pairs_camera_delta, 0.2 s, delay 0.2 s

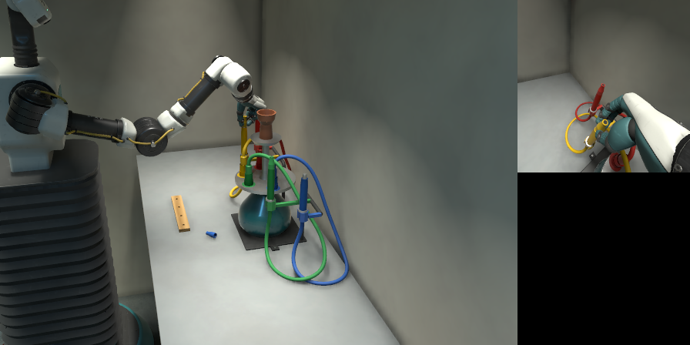R -46 -167 1695, -23 75 62, 70 -32 64, 8, tips 15 34 124, 24 57 126, 6 58 125, -10 43 56, -22 42 51. Base. Camera 922, 1 -90 -44

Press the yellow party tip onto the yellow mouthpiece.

position x=-1 y=+18 z=+9 rotation rx=-0.1 ry=-0.1 rz=+0.2 grip=-8 thumb thumb_x=+4 thumb_y=+26 thumb_z=-11 index index_x=-3 index_y=-15 index_z=-6 middle middle_x=+0 middle_y=-11 middle_z=-5 ring ring_x=+1 ring_y=+0 ring_z=+0 little little_x=+0 little_y=+0 little_z=+0
